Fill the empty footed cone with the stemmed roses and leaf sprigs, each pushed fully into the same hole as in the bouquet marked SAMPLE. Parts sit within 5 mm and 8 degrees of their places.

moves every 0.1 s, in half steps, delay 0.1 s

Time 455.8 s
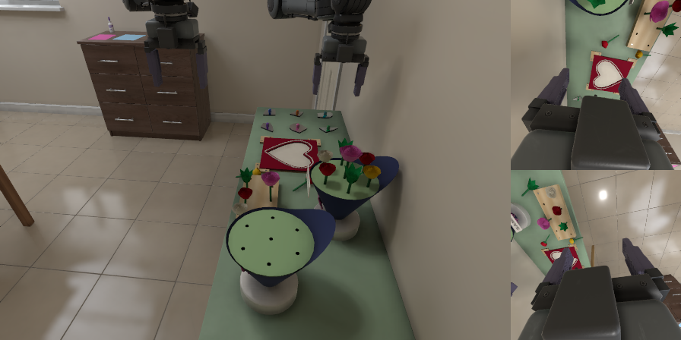C534 R458555413500600500401500511094e418515493 L551567432500600500401500511094e523523518

hold
B501498502
B504494508
B509489517
B514483526
B518477533
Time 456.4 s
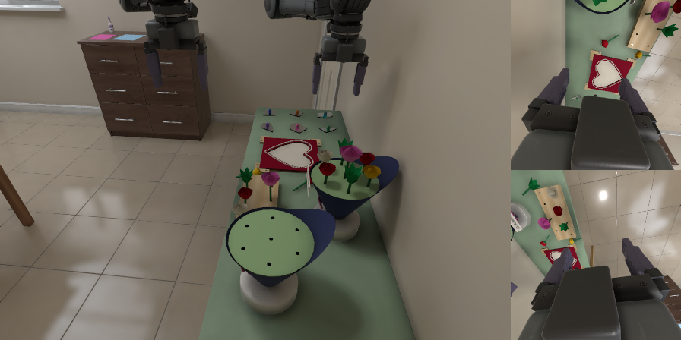C534 R459555411500600500400500508094e416515490 L551567433500600500400500508094e521523518

B522471541
B527467548
B531463554
B534459560
B536456566
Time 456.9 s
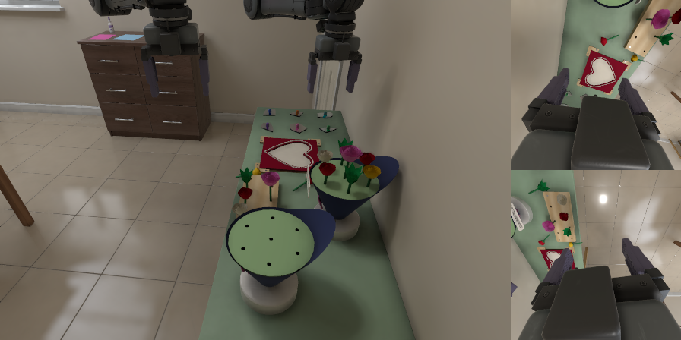C534 R461555398500600500401500490094e406515470 L548567437500600500401500490094e505523515

B539453571
B542451574
B544449577
B545448579
B546447580
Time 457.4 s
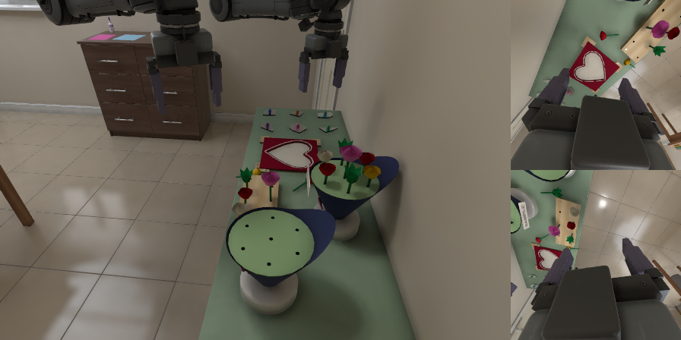C534 R470555380500600500407500462094e397515435 L543567442500600500407500462094e480523505

B546447580
B546447580
B545448579
B543450577
B541452573
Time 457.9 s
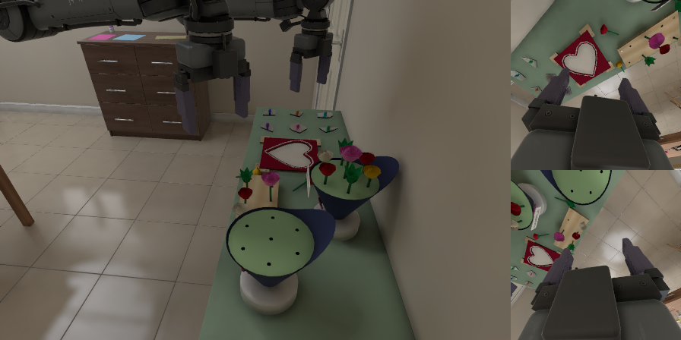C534 R485555364500600500423500436094e398515394 L536567445500600500423500436094e456523486

B539454569
B536456564
B532460559
B529465553
B525469546
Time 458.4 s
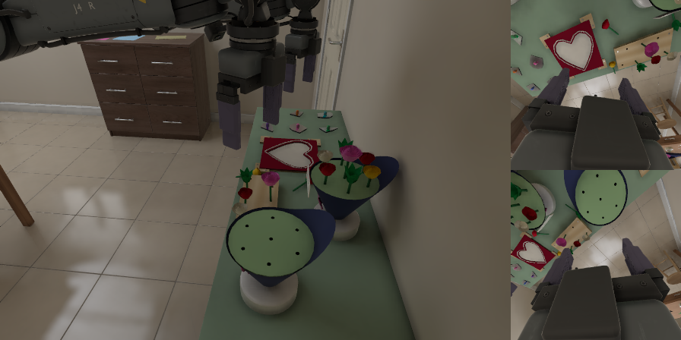C534 R500555355500600500442500419094e409515362 L529567446500600500442500419094e441523466

B521473539
B517478531
B512484523
B508490515
B504496507
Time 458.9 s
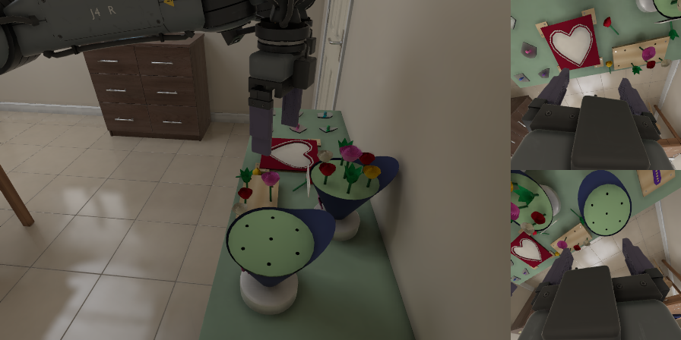C534 R508555352500600500452500412094e419515346 L526567446500600500452500412094e436523453

hold
hold
hold
hold
hold
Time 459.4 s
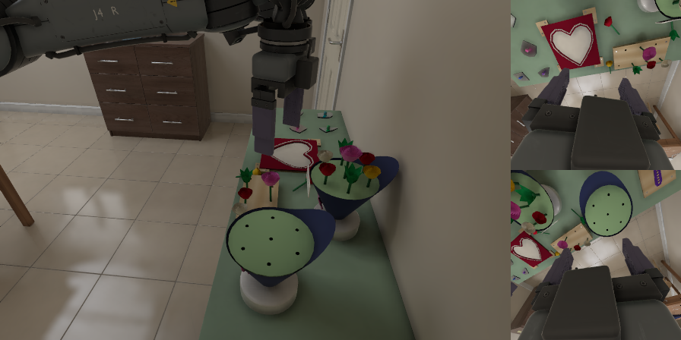C534 R509555353500600500453500412094e420515345 L526567447500600500453500412094e436523452

hold
R500506500e500506500 L500506500e500506500
R500520500e500520500 L500520500e500520500
R500536500e500534500 L500536500e500534500
R500546500e498542500 L500546500e500540500
R500550500e498542500 L500550500e498542500
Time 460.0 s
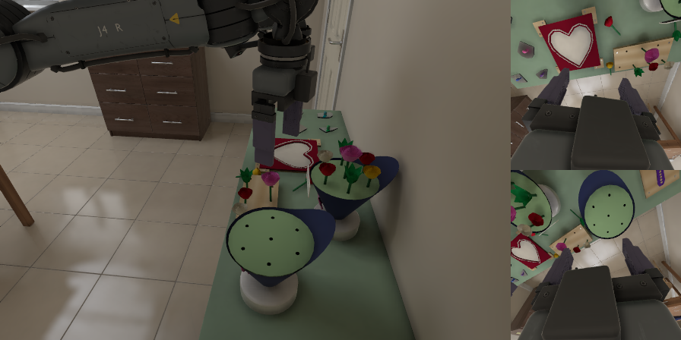C534 R509561353500600500453500412094e420519345 L526573447500600500453500412094e436527452

R500546500e498542500 L500544500e498540500
R500542500e500540500 L500540500e500540500
R500538500e500540500 L500540500e500540500
R500538500e500540500 L500540500e500540500
R500540500e500540500 L500540500e500540500
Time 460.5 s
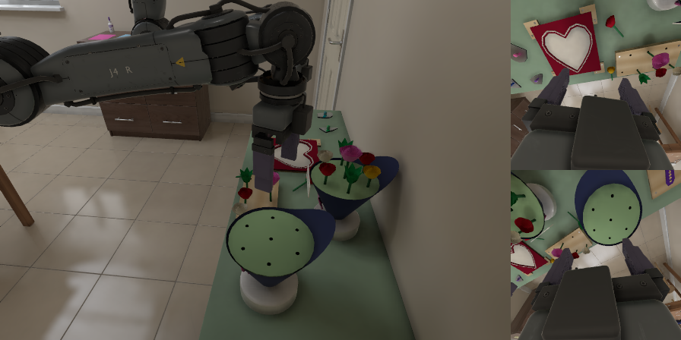C534 R509573353500600500453500412094e420530345 L526585447500600500453500412094e436538452

R500534500e500540500 L500532500e500540500
R500518500e502532500 L500518500e502534500
R500504500
hold
hold
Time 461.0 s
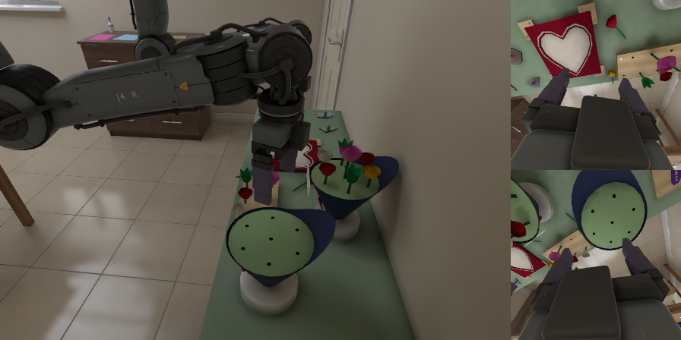C534 R509579353500600500453500412094e420539345 L526590447500600500453500412094e436547452

hold
hold
R492502497500498496500 L497506492
R481502494499496492500 L494514481500500500497
R461506490497494488500 L486528465
R446510486496490482500 L481538454500498498483
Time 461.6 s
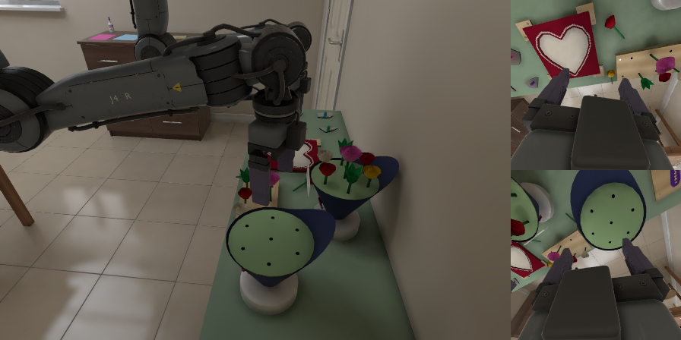C534 R507579352503600500454501411094e416540344 L525592445500600500453500412094e435547453

R433518481495488476500 L474544453499494492500
R425524480495486474500 L473548457499490488482
R419530481493484473500 L474542467496484482500
R421530481491486473500 L475532477495480476470
R420532483491486475500 L470530485495478474500
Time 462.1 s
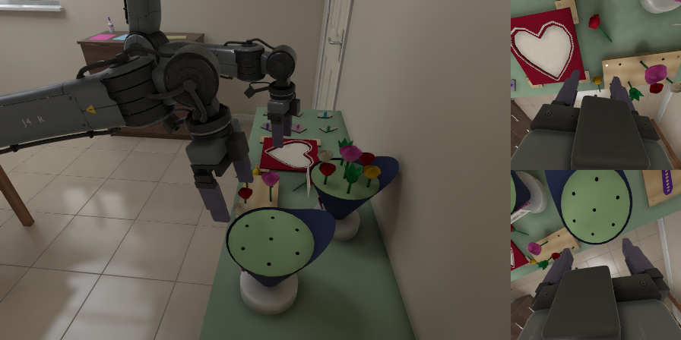C534 R489584347525597496466505406094e386547337 L519603433509600499460503408059e427545457

R420532487491484475500 L465530490493476477469
R420534489491486475500e395454407 L453528497494474481500
R422534489491486477500 L440530505492474487500
R429530492492488479500 L429534516494478497500
R437526493492490483500 L424536523493482509500
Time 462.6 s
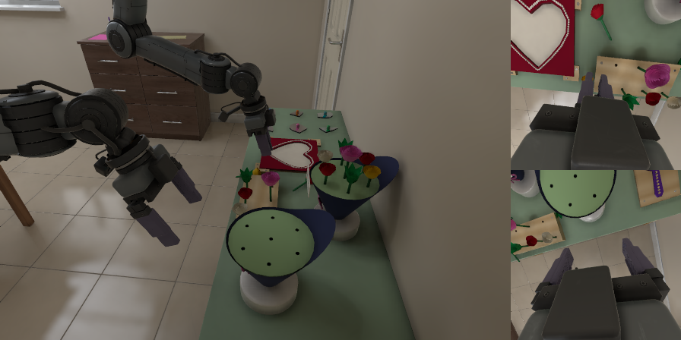C534 R467593343548587493480503402094e356537315 L507612431528596499483503401014e412540468

R455518495493494489500 L431536528494488521500
R473510497495496494500 L441538527497494529500
R492504499 L456538521499498528500
L469534514501498526500
L483524508500500520500e519512492
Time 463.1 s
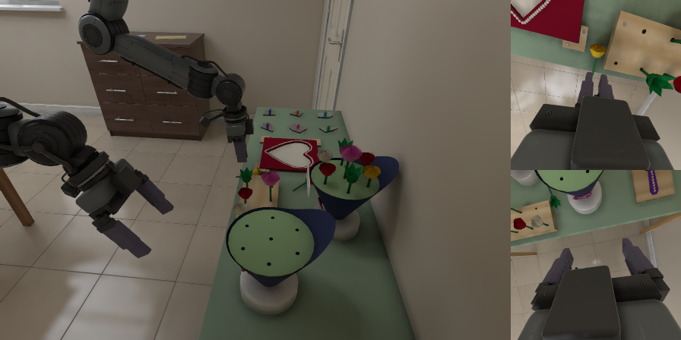C534 R456597342557582492486500401094e348530308 L490622438510599497494498400014e401536458

L493514505499500512500
L498506502501500506500
L498502498
hold
hold
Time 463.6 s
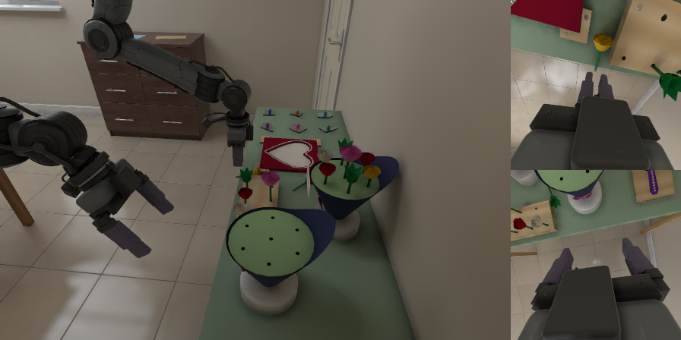C534 R456597342556582492486500401094e348530308 L487626439499600497494497400014e405538457

hold
hold
L500506500
L500514500
L500524498500500498500
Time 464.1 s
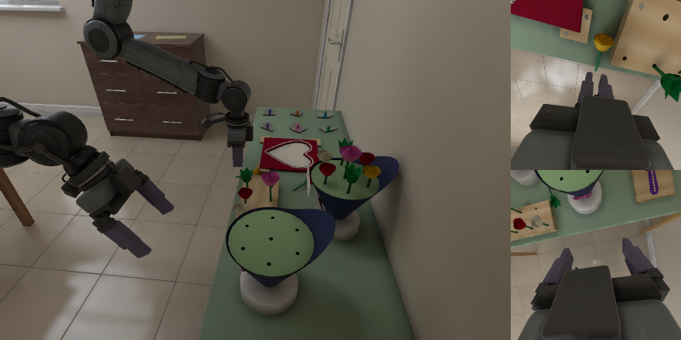C534 R456597342556582492486500401094e348530308 L487627439499600497494497400014e405538457

L500534498
L502536498
L502532498
L500528500
L498522500500500498497
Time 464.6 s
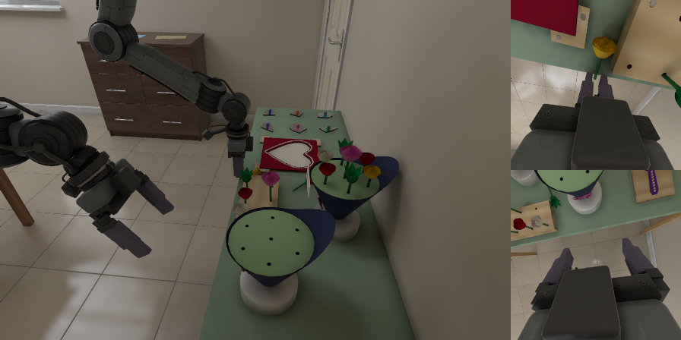C534 R456597342556582492486500401094e348530308 L487636438500600497494497400014e408540456

L500514500
L500508500
hold
L500500500
L500500500500500500497
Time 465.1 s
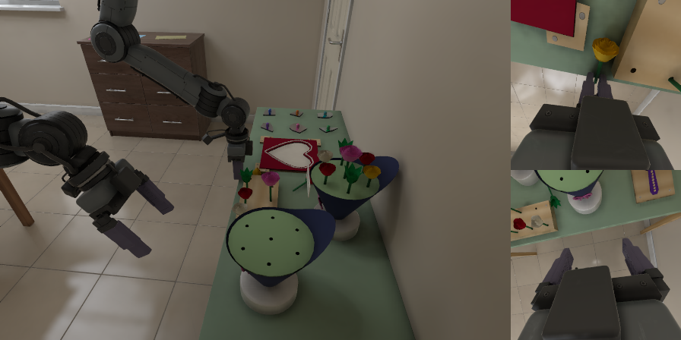C534 R456597342556582492486500401094e348530308 L487638439501600497494497400011e409540456

hold
L500500500500500500497
hold
hold
L500498500
L500494500
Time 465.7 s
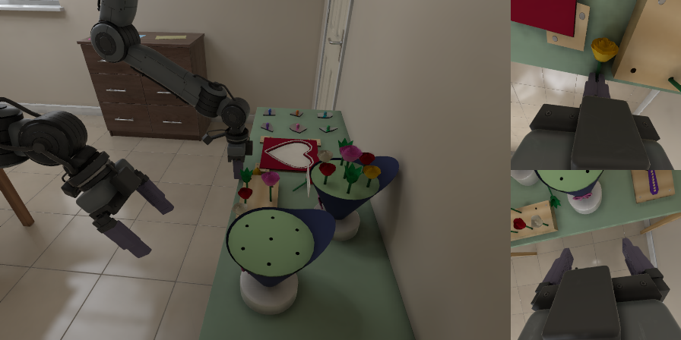C534 R456597342556582492486500401094e348530308 L487638439501600497494497400005e409540456

L500488500500500500508
L500476500
L500464500
L498462500
L498464502
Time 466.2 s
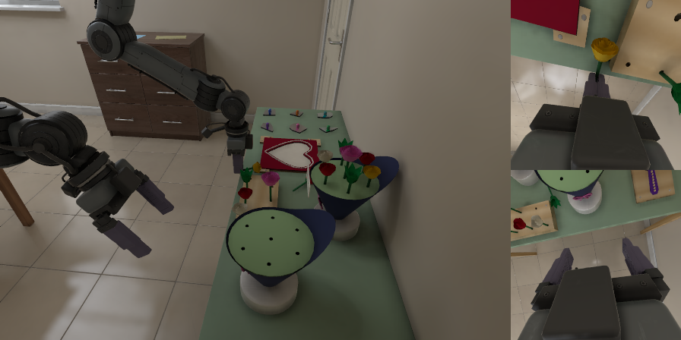C534 R456597342556582492486500401094e348530308 L487632439501600497494497400005e406539457

L500472502
L502482500
hold
L500498500
hold
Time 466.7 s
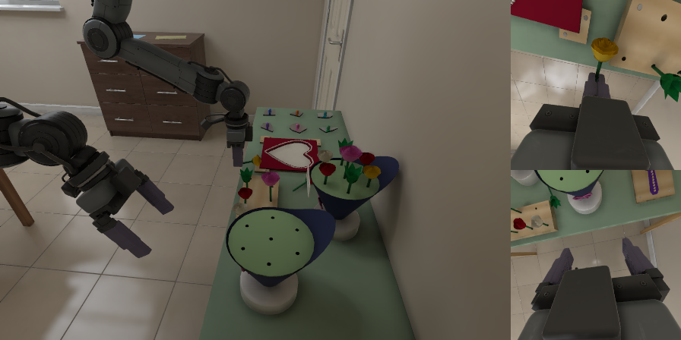C534 R456597342556582492486500401094e348530308 L487627439501600497494497400005e404538457

hold
R500492500502500500500 L502490498500502498500
R502480500506498499500 L503478492499506494500
R506464497512494501500 L508460481499510488500
R512448497518492500497e500470450 L513446470498514482500
R519440492522492499500e518464431 L516442460498516480500
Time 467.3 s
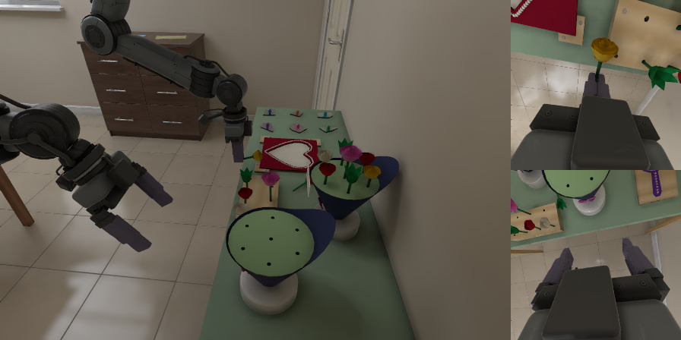C534 R457591342557582499489507401094e347528304 L488620436507600496488497401005e402537460

R523438489524490501500e537464423 L517444452498518480500
R530438484525490505500e556470429 L519444439497518478500
R540438477525492507500e570480442 L522446427497520476500
R553438470523496507497 L523450421497524474500
R561444467521502510500 L520456415497524476500
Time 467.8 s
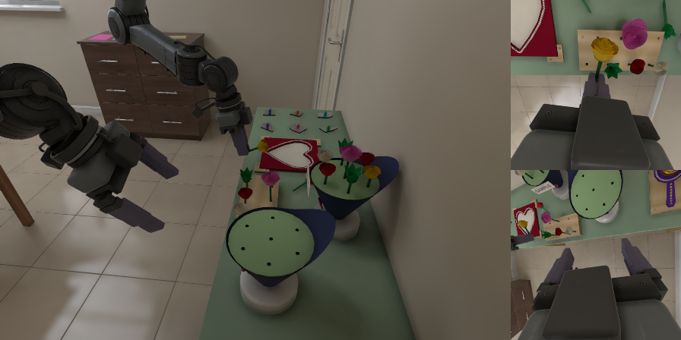C534 R465574338554582521496528404088e358520287 L493604420527596492470500405005e410535481

R569446472517506510497 L518460413497524478500
R578450477511512511500 L520464411497524476500
R581454489507518511497 L518466409495524476500
R579458505505520509500e620488490 L518468409494524479500
R571464518501522508497e617466483 L516472408494524479500
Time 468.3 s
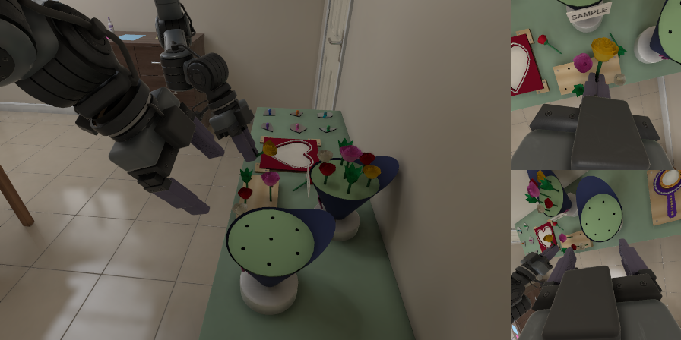C534 R486560333549583526482539409082e384521283 L499594395545587480450507414005e440540486

R561472525499522508500e607460488 L515474404494526479500
R546482529501516506497e584468498 L513474404492524479500
R527492523500508504500e553480502 L511476404489524477500
R512498513500504502497e526490501 L507476403489524477500
R505500506 L505476403489524477500
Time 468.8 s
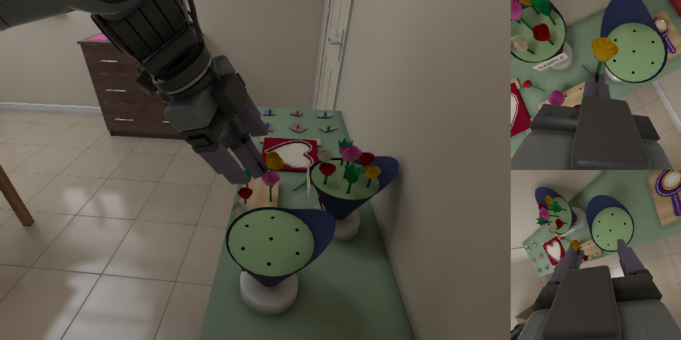C534 R498555339548586519467537413073e409513281 L503587369556574462433514427005e448544473

R500500502500500500497 L502474409490522479500
L499474424490518481500
R500498502500500500497 L497478442490514485500
L496482464493510491500
R500500500500500500497 L498488482497504494500
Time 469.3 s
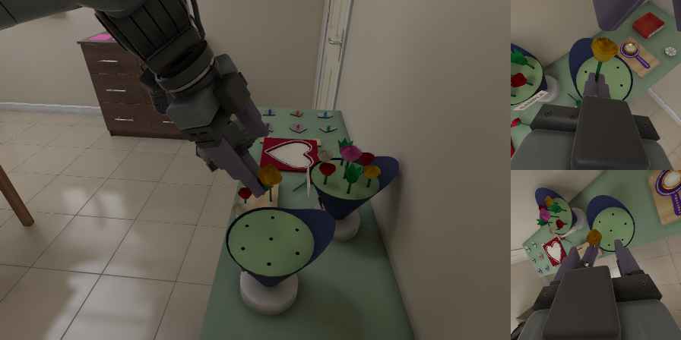C534 R498555339548586518467537413067e411513281 L503580348560559447425520437005e452546462

hold
R500500500500500500497
hold
R500500500500500500497
L500500500
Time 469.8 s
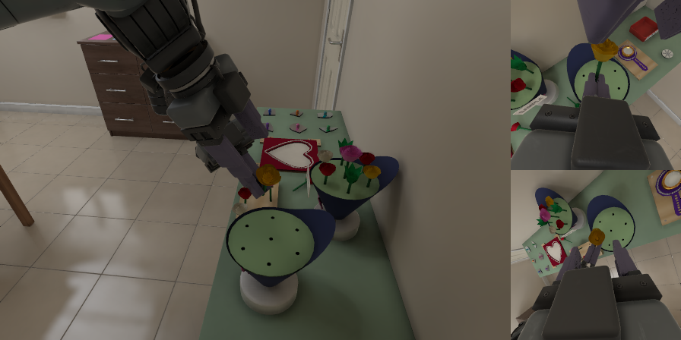C534 R498555339548586518467537413058e411513281 L503579347561558446424521438005e453546461

R500500500500500500497
R500500500
R500502500500500500497
hold
hold
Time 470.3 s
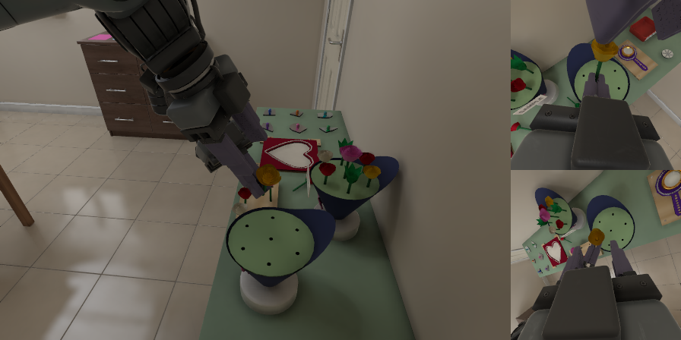C534 R498555339548586518467537413052e411513281 L503579347561558446424521438005e453546461

hold
R504506502e500496496
R508516503e502494496
R515528504500498500500e504496498
R519538508500498500497e505504506
R521538508
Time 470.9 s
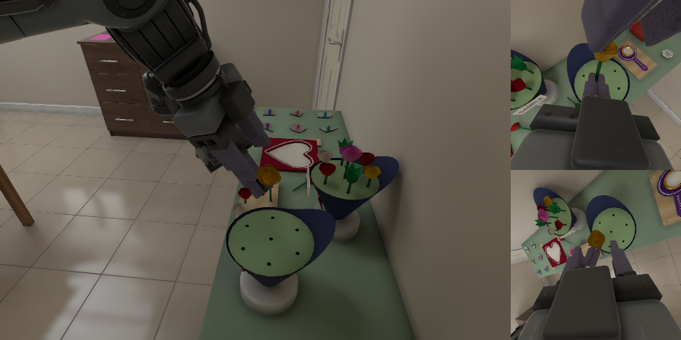C534 R500559340547586518467537413052e411512280 L503579347561558446424521438005e453546461

R517532508
R511522505
R506510501500500500497
hold
R500500500500500500497
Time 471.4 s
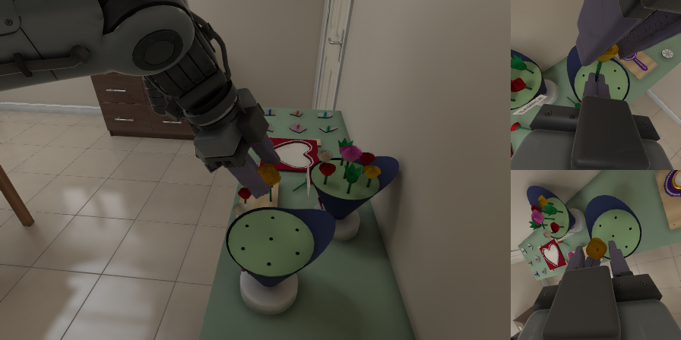C534 R504566341547586519467537413046e412515283 L503579347561558446424521438005e453546461

R500500500
R500500500500500500497
hold
R500500500500500500497
hold
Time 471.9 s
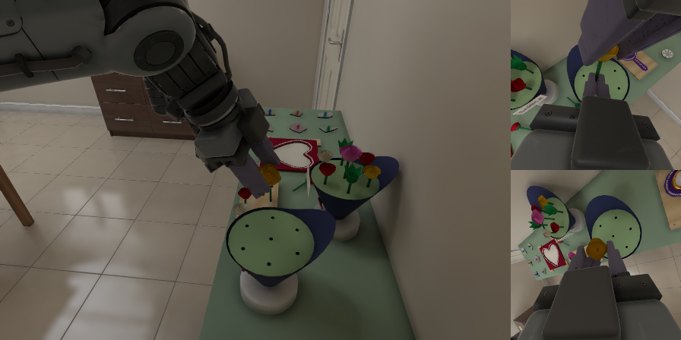C534 R504566341547586519468537413040e412515283 L503579347561558446424521438005e453546461

R500500500500500500497
hold
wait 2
R502500502
hold
hold
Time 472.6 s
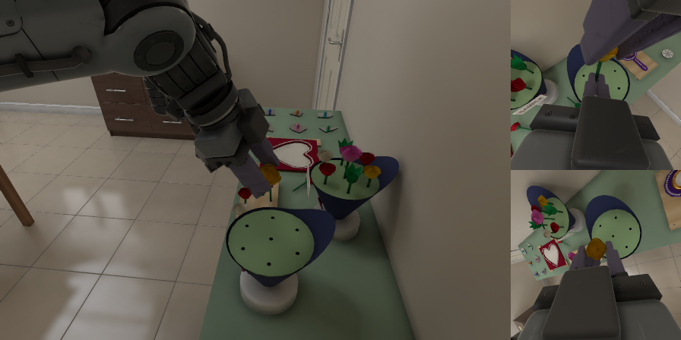C534 R504566341547586519467537413036e413515283 L503579347561558446425521438005e453546461

hold
L500500500500502500517
hold
L500500500
hold
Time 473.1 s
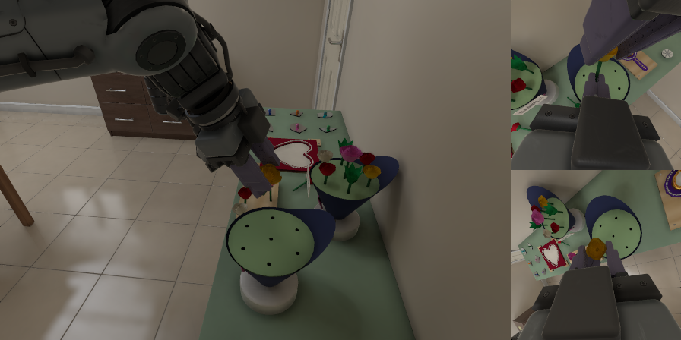C534 R505566342547586519467537413036e413515283 L504579347560558446424521438005e453545462

hold
hold
L500500500
hold
L496496502
L493492507
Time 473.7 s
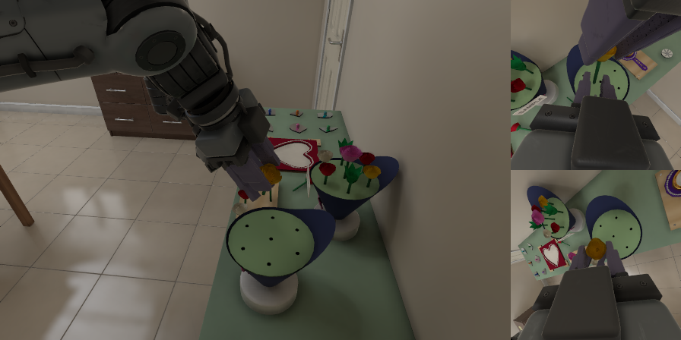C534 R505566342547586519468537413036e413515283 L503579347560558445424521438022e453545461

L484486520
L478476535
R502502500500502500500 L478476551
R507504495498506500500 L485484566498498500500
R519510492496510498500 L500496572496492504500
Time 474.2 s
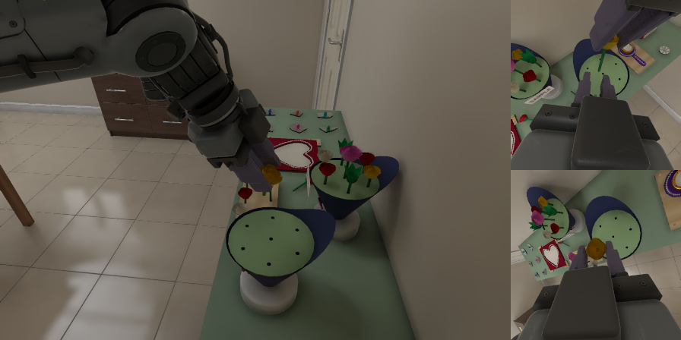C534 R505566341547586518466537413036e413515283 L498574356560558445424521438022e451545469

R531516486492516499500 L514508573493488509500e506480566
R538522482488522503500 L521520562491484513500
R542526481485524506500 L526528551488480517500
R536530480479524508500 L524532537486476520500
R524532481477522513500 L522538532488474519500
